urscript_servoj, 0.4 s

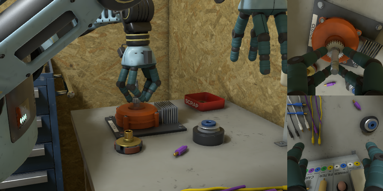R joints 132 0 -128 44 -36 99 124, 545 -61 217, 0 0 -100, 0 100 0, 112, tips 19 -66 131, 19 66 131, -19 66 131, -19 -66 131. L joints 124 65 -105 129 -68 91 91, 359 205 85, 2 -5 -100, 88 48 -1, 26, tips 19 21 130, 19 -21 131, -19 -5 126, -19 5 126. Torso joints 561. Base. Camera 279 -624 313, 10 96 -26, 99 -11 -2
servoj([2.2976, -0.0069, -2.2400, 0.7607, -0.6331, 1.7311, 2.1568]) # right
rq_move(0) # right
set_thumb([0.019, -0.066, 0.131]) # right
set_index([0.019, 0.066, 0.131]) # right
set_middle([-0.019, 0.066, 0.131]) # right
set_ring([-0.019, -0.066, 0.131]) # right
servoj([2.1710, 1.1274, -1.8251, 2.2472, -1.1901, 1.5923, 1.5962]) # left
rq_move(195) # left
set_thumb([0.019, 0.021, 0.130]) # left
set_index([0.019, -0.021, 0.131]) # left
set_middle([-0.019, -0.005, 0.126]) # left
set_ring([-0.019, 0.005, 0.126]) # left
set_torso([0.561])
set_base([0.000, 0.000, 0.0000])

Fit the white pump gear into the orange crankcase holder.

servoj([2.2965, -0.0113, -2.2395, 0.7493, -0.6328, 1.7382, 2.1537]) # right
servoj([2.1764, 1.1310, -1.8747, 2.2667, -1.2180, 1.5528, 1.5980]) # left
rq_move(229) # left
set_thumb([0.019, -0.003, 0.120]) # left
set_index([0.019, 0.015, 0.112]) # left
set_middle([-0.019, 0.012, 0.116]) # left
set_ring([-0.019, -0.012, 0.116]) # left
set_torso([0.559])
set_base([0.000, 0.000, 0.0001])
